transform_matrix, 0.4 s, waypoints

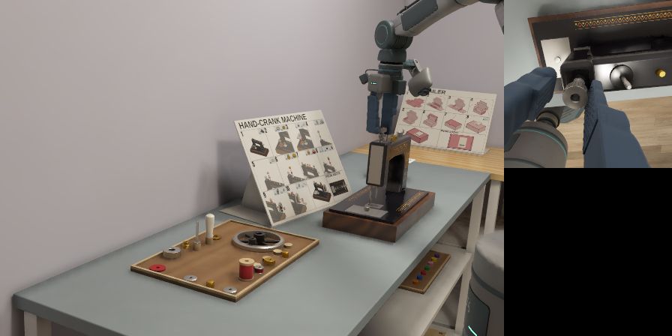R 318 -496 264, 0 0 -100, -72 -70 0, 35. Base. Camera 498 1157 521, 10 -97 -23, -99 -11 5
matrix: 0.697 -0.717 -0.002 0.318 -0.717 -0.697 0.003 -0.496 -0.004 -0.001 -1.000 0.264; gripper: 0.035
base: 0.000 0.000 0.000

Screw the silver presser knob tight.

matrix: 0.881 -0.474 -0.005 0.320 -0.474 -0.881 0.004 -0.500 -0.006 -0.001 -1.000 0.263
